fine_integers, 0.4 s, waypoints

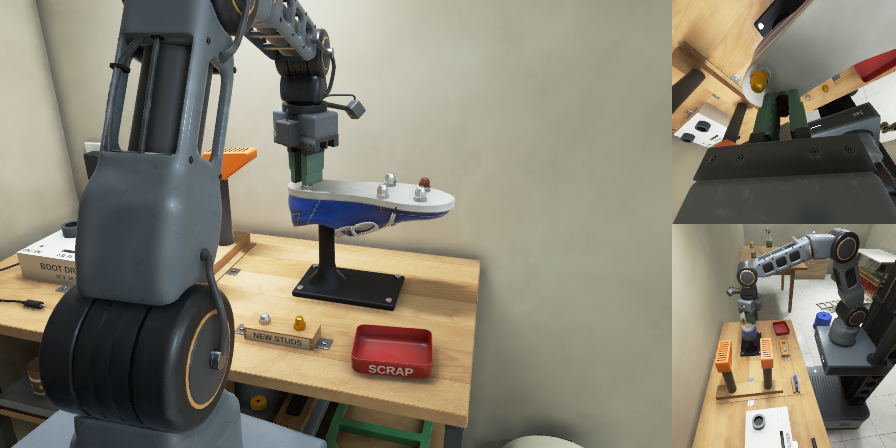R 525 83 953, 0 0 -100, -34 -94 1, 15. Base. Camera -197 -277 1203, 85 36 -39, 39 -92 -1
52465,8281,95267,30892,-5431,-47,1455,0,0,0

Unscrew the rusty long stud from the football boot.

52474,8296,95252,30882,-5438,-75,2955,-1,0,1
